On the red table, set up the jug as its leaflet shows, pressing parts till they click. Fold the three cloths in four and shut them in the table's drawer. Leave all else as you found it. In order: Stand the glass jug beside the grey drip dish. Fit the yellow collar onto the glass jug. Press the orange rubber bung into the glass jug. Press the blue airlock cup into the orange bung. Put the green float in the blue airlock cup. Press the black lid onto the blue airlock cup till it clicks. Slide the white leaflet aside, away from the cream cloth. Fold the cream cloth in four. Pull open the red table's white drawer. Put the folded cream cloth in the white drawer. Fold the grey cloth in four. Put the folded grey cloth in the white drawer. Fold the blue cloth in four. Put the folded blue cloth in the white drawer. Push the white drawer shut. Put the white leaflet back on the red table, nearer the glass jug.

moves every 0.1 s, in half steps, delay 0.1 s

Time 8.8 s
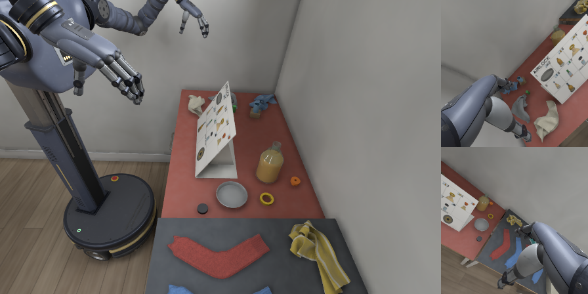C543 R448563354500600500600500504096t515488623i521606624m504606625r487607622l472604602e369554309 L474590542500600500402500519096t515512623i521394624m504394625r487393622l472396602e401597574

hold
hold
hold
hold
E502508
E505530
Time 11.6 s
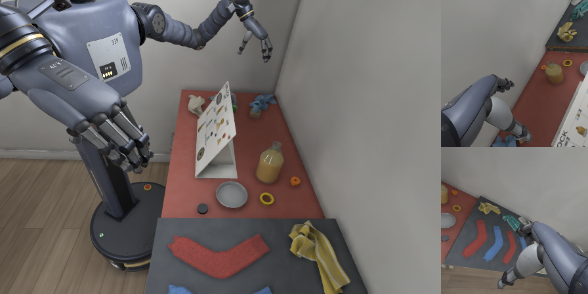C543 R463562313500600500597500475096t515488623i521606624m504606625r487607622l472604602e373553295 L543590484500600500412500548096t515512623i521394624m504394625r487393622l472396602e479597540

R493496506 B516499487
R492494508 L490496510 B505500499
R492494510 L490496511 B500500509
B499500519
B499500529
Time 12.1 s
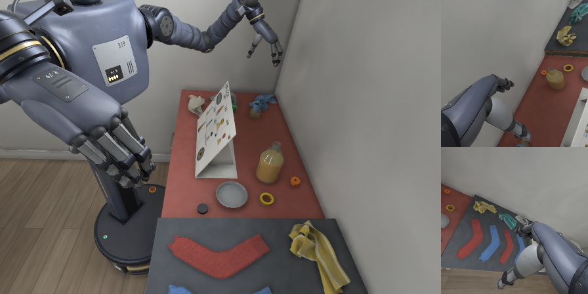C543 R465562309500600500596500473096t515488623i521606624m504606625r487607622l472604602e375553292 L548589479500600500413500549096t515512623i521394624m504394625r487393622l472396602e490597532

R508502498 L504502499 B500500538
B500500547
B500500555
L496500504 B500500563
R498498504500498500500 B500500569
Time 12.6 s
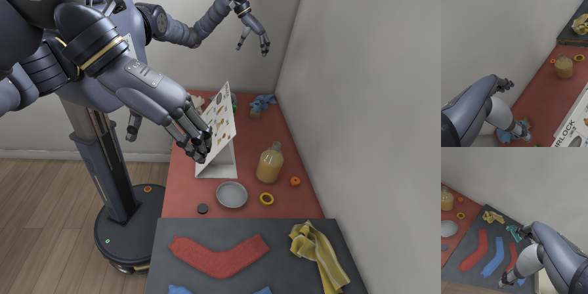C543 R486562321500600500599500490096t515488623i521606624m504606625r487607622l472604602e397553289 L538590503500600500406500534096t515512623i521394624m504394625r487393622l472396602e473597544

R502500502 L500500502 B500500573
B500500576
B500500579
B500500581
L498500502 B500500581
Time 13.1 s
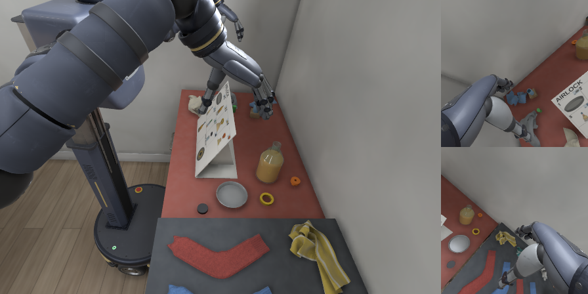C543 R513562349500600500598500519096t515488623i521606624m504606625r487607622l472604602e436553293 L512590538500600500400500506096t515512623i521394624m504394625r487393622l472396602e439597559

B500500580
B500500577
B500500573
B500500568
B500500562
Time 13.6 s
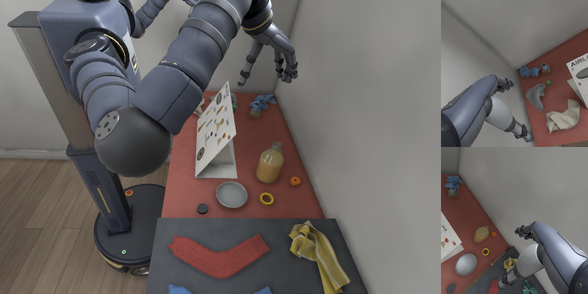C543 R532562384500600500589500547096t515488623i521606624m504606625r487607622l472604602e475553308 L476590565500600500403500477096t515512623i521394624m504394625r487393622l472396602e400597563

B500500554
R499500497 L501500498 B500500546
B500500537
L503498497 B500500528
R500500497 B500500518
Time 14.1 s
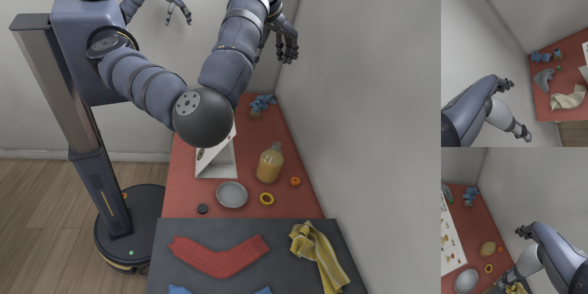C543 R538562407500600500579500562096t515488623i521606624m504606625r487607622l472604602e497553324 L451590575500600500408500460096t515512623i521394624m504394625r487393622l472396602e374597560

R500500497 B500500509
R500500497500502500500 L501500499
hold
hold
hold
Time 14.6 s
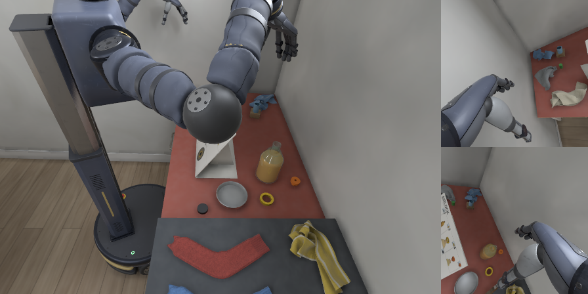C543 R538562410500600500578500563096t515488623i521606624m504606625r487607622l472604602e501553327 L448590576500600500409500457096t515512623i521394624m504394625r487393622l472396602e369597559

hold
E487501
E460503
E426505
E396506
E376507
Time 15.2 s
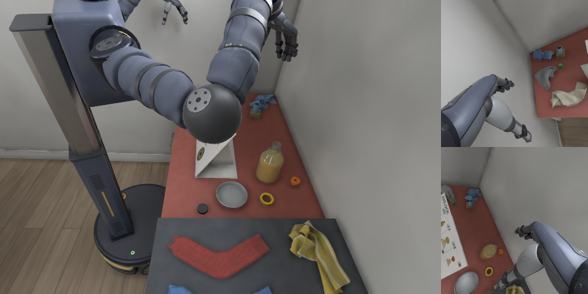C543 R538562410500600500578500563096t515488623i521606624m504606625r487607622l472604602e500553327 L448590576500600500409500458096t515512623i521394624m504394625r487393622l472396602e369597559

E372508
E384507
E412505
E447503
L498500500
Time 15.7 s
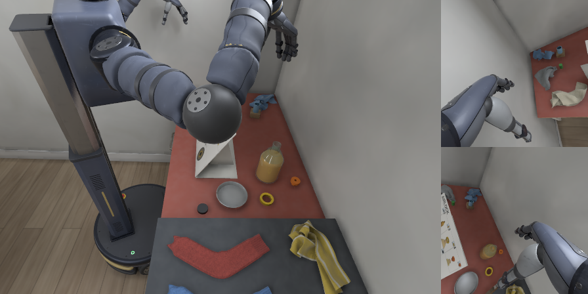C543 R538562410500600500578500563096t515488623i521606624m504606625r487607622l472604602e500553327 L448590576500600500409500458096t515512623i521394624m504394625r487393622l472396602e370597559

hold
hold
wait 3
L502500500
R498500502502500502500
R494502505505500506500
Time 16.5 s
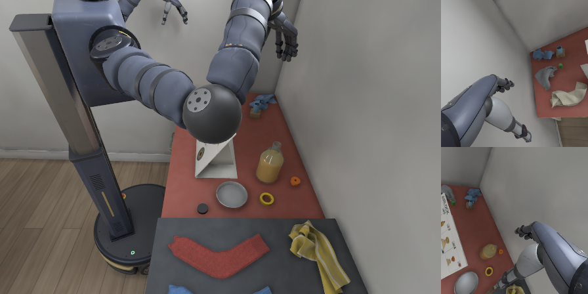C543 R538562410500600500578500563096t515488623i521606624m504606625r487607622l472604602e500553327 L448590576500600500409500458096t515512623i521394624m504394625r487393622l472396602e369597559

R491504511507500509500
R486506516511500513500
R480508522516500518500
R473506527519502524500
R469504532523502530500
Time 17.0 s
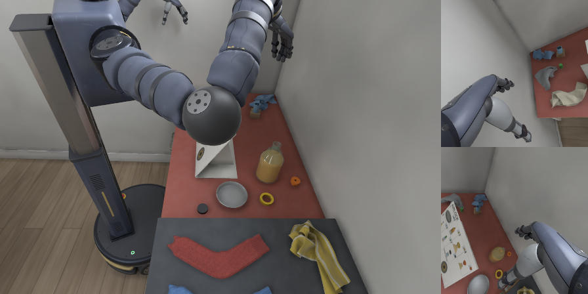C543 R535563414490599509578502563096t515488623i521606624m504606625r487607622l472604602e500554327 L448590576500600500409500458096t515512623i521394624m504394625r487393622l472396602e369597559

R466502536528504535500
R462496536531506541500
R460488539532506549500
R460480539534508555500
R462472538535512560500
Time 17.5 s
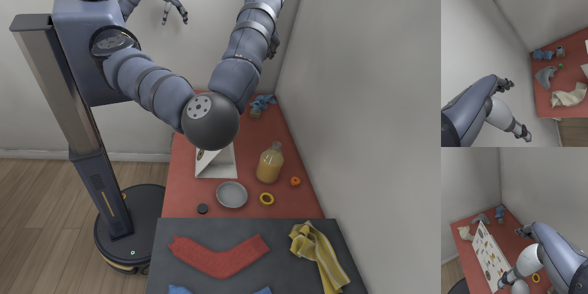C543 R524562425458584534577514562096t515488623i521606624m504606625r487607622l472604602e500557326 L448590576500600500409500458096t515512623i521394624m504394625r487393622l472396602e369597559

R466462536536514566500
R472450533538516572500
R483442528537520578500
R498436522536520587500
R516430516537520593500
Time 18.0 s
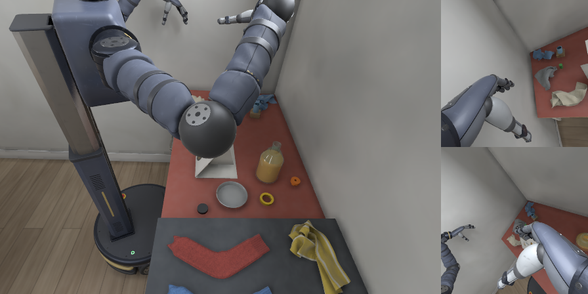C543 R514548435427528563568541560096t515488623i521606624m504606625r487607622l472604602e499560325 L448590576500600500409500458096t515512623i521394624m504394625r487393622l472396602e369597559

R537430508535522597500
R556434498533522601500
R573444490532522607500
R592458480531522611500
R608476472531520615500
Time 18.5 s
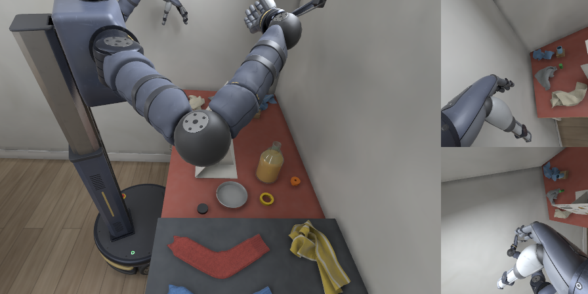C543 R527527437456446572528568568096t515488623i521606624m504606625r487607622l472604602e497563323 L448590576500600500409500458096t515512623i521394624m504394625r487393622l472396602e369597559

R617496465531520617500
R622520458531520619500
R624544454534520621500
R622568456534520627500
R605578468537518629500
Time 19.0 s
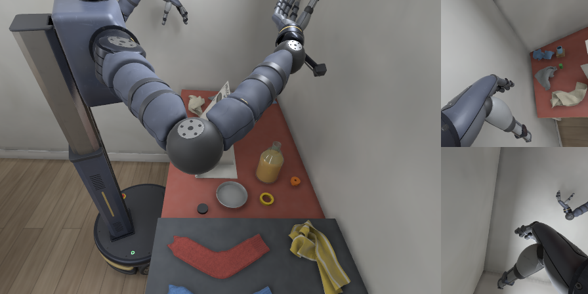C543 R562528426548428550474543586096t515488623i521606624m504606625r487607622l472604602e494566321 L448590576500600500409500458096t515512623i521394624m504394625r487393622l472396602e369597559

R575570488536518621500
R545556507530516605500
R522538518528516589500e524490519
R508530519527518579500e527492521
R502528516527522576500e527490521
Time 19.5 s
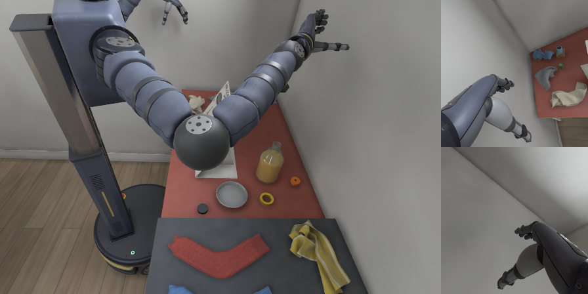C543 R583548423597501525475482595096t515488623i521606624m504606625r487607622l472604602e497565323 L448590576500600500409500458096t515512623i521394624m504394625r487393622l472396602e369597559

R497534512524524574500e527490523
R495542507524526572500e525492521
R494552499522530570500e520490520
R491558495520532570500e518490520 Le500500498
R487564493516532569500e516494520
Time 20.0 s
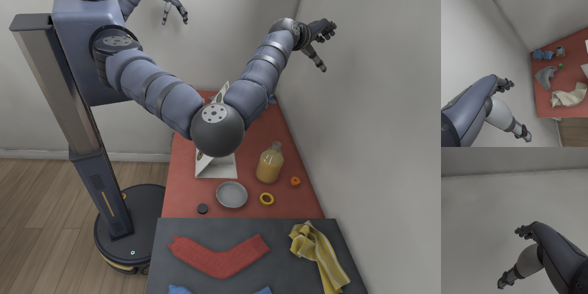C543 R582561424579560511520458588096t515488623i521606624m504606625r487607622l472604602e504563329 L448590576500600500409500458096t515512623i521394624m504394625r487393622l472396602e369597558

R483566492513532565500e516498520
R481562490511532559500e514498519
R479556490506530554500e512494515
R475548491505526548500e512496515
R475540493503524542500
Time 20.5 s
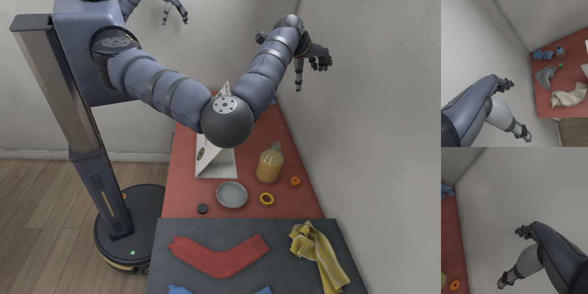C543 R575580422535594503566474570096t515488623i521606624m504606625r487607622l472604602e508561334 L448590576500600500409500458096t515512623i521394624m504394625r487393622l472396602e370597559

R475532493500522534500
R479526494499518528500
R483520496500514522500
R487512495500510516500
R492506497499506510500
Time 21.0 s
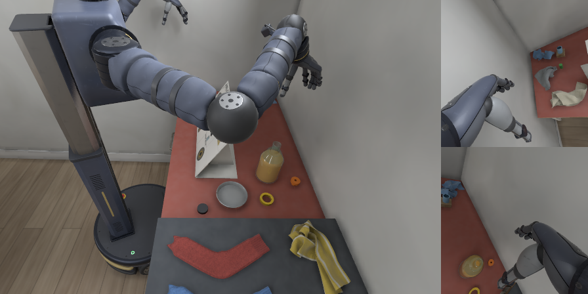C543 R568588420505600501583496556096t515488623i521606624m504606625r487607622l472604602e510561337 L448590576500600500409500458096t515512623i521394624m504394625r487393622l472396602e370597559

R496502498
hold
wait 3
Ri501500500r500489501l500498501
R500500500i502500500m501500500r500458494l502476507
Ri502500500m502500500r502437467l506446496
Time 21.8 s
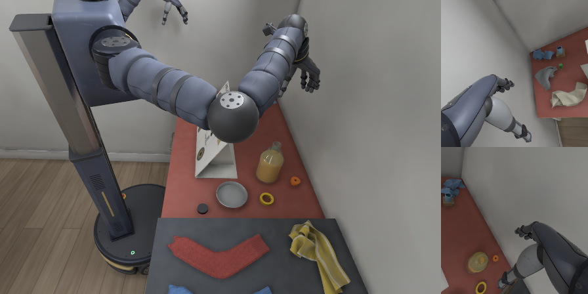C543 R567589420500600500584500554096t515488623i521606624m504606625r488604622l472604603e510561337 L448590576500600500409500458096t515512623i521394624m504394625r487393622l472396602e370597559

Rm502500500r503450448l507440468
Rl505463455
Rl501490465
Rl500500486
Rr500501495l500501494
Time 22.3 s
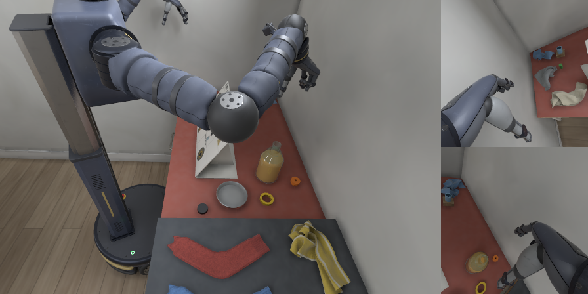C543 R567589420500600500584500554096t515488623i523606624m506606625r490539571l479538566e510561337 L448590576500600500409500458096t515512623i521394624m504394625r487393622l472396602e370597559

R500504500 L500504500
R500514500e500512500 L500514500e500514500
R500528500e500528500 L500528500e500530502
R500542500e500542500 L500542500e500542500
R500550500e500544500 L500550500e500548496
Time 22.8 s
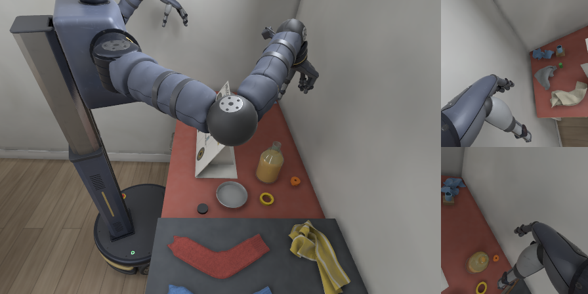C543 R567593420500600500584500554096t515488623i523606624m506606625r490540566l479539560e510564337 L448593576500600500409500458096t515512623i521394624m504394625r487393622l472396602e370600559

R500550500e500542498 L500550500e500548496
R500546500e500542500 L500546498e500546498
R500542500e500542500 L500542498e500542500
R500540500e500542500 L500540500e500540500
R500540500e500540500 L500540502e500538500
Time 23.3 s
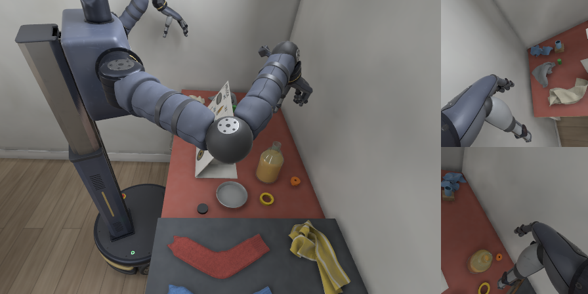C543 R567606420500600500584500554096t515488623i523606624m506606625r490540566l479539560e510576337 L448606576500600500409500458096t515512623i521394624m504394625r487393622l472396602e369613558

R500538500e500538500 L500538500e500538500
R500536500e500538500 L498536500e500536502
R500540500e500542500 L498538500e500540500
R498538500e500540500 L500538500e500540500
R498534500e500536500 L500534500e500534502
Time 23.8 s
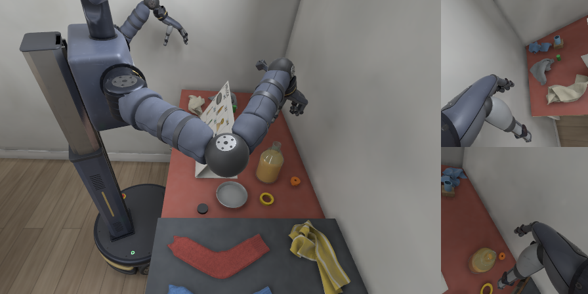C543 R567617420500600500584500554096t515488623i523606624m506606625r490540566l479539560e510587337 L448617576500600500409500458096t515512623i521394624m504394625r487393622l472396602e369624558

R500524500e502534502 L500524500e501526506
R500512498 L500512500e501514506
hold
hold
hold
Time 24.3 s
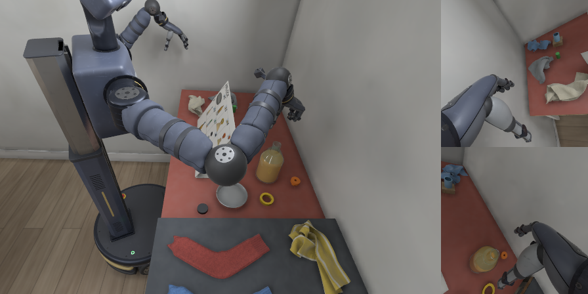C543 R567622420500600500584500554096t515488623i523606624m506606625r490540566l479539560e510594337 L448622576500600500409500458096t515512623i521394624m504394625r487393622l472396602e370629559

hold
R504524504t500503501i500494501m500497500
R507546507t500511501i500485501m500488500
R507556509t500512501i501486501m500488500
R507554509500502500500t500513500i501490500m500488500
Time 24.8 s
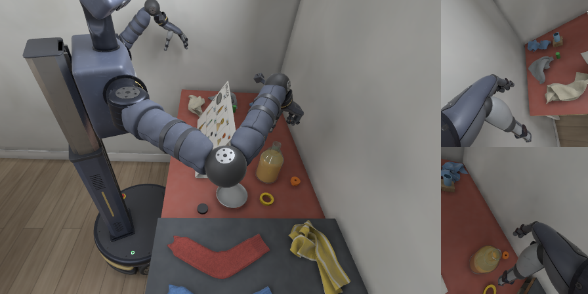C543 R568628421500600500584500554086t515495625i523594626m506599625r490540566l479539560e510596337 L448622576500600500409500458096t515512623i521394624m504394625r487393622l472396602e369629559

R507554507t500504500m500495500
R507554507t500505500m500495500
R504552504t500505500m500498500e500506500
R502548502t500512500i499496500m500496500r500500498l500500498e498508498
R500544500t500503500i500498500m500498500r500500499l501500500e498514498
